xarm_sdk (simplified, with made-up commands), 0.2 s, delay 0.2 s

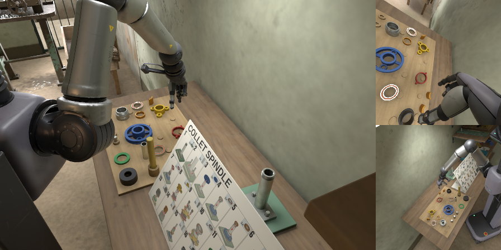R 453 -254 211, -32 -3 -95, 94 -8 -32, 48, tips 13 -2 105, 13 81 105, 5 37 62, -9 34 55. Base. Camera -295 -461 730, 76 17 -62, 21 -98 -1
arm.set_servo_cartesian([452.6, -254.0, 211.3, -161.4, 2.9, 86.1])
arm.set_gripper_position(511)
arm.move_thumb(12.6, -2.3, 104.8)
arm.move_index(12.6, 81.0, 105.1)
arm.move_middle(5.5, 36.6, 62.0)
arm.move_ring(-8.6, 34.1, 55.2)
base.move(0.0, 0.0, 0.0)

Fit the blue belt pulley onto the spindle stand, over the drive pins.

arm.set_servo_cartesian([479.0, -107.3, 193.1, -178.2, 1.5, 98.2])
arm.set_gripper_position(510)
arm.move_thumb(12.6, -1.7, 104.7)
arm.move_index(12.4, 81.2, 105.8)
arm.move_middle(5.5, 36.6, 62.1)
arm.move_ring(-8.6, 34.0, 55.0)
base.move(-0.1, -0.1, 0.0)
